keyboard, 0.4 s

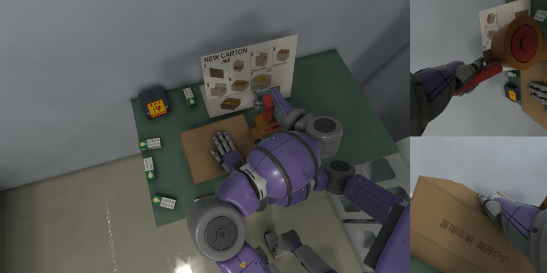R 72 852 227, -25 88 40, -33 -47 82, 30, tips 57 104 74, 27 143 97, 4 154 102, -18 146 97. L 123 572 298, -81 56 16, -22 -3 -97, 0, tips 64 -97 79, 21 -43 79, 5 -42 72, -12 -44 67. Base. Camera 987, 0 94 35, 100 0 0

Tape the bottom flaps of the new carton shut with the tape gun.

R> x2 ring 1 -1 0 L> a38 f6 s13 i2 l5
